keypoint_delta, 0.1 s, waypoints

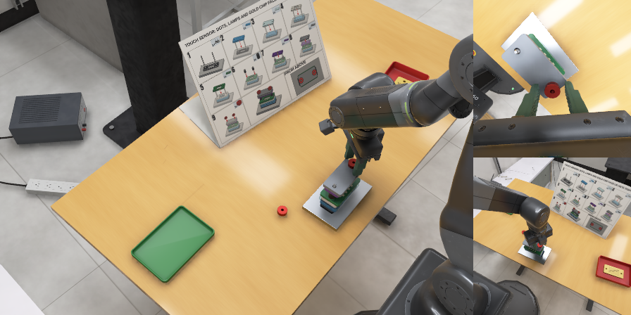R 272 969 716, 0 100 0, -24 0 97, 40. Base. Camera 1863, 0 80 60, 100 0 0

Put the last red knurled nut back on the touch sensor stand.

R500496500 B500499500
